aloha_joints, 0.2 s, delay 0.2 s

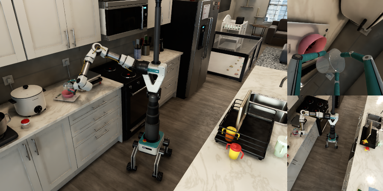R joints -31 124 -2 98 -127 93 -53, 375 -769 153, -17 -94 -28, 4 -29 96, 58, tips 0 -39 200, 23 13 198, -31 26 200. Torso joints 357. Base. Camera 1765 555 1051, -82 -31 -48, -37 93 3
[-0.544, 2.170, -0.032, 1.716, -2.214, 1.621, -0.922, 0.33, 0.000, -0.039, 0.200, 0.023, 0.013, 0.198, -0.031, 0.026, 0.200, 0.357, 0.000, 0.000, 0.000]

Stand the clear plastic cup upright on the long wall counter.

[-0.565, 2.070, 0.176, 1.724, -2.297, 1.586, -0.442, 0.21, 0.000, -0.025, 0.197, 0.019, 0.011, 0.197, -0.018, 0.010, 0.196, 0.357, 0.000, 0.000, 0.000]
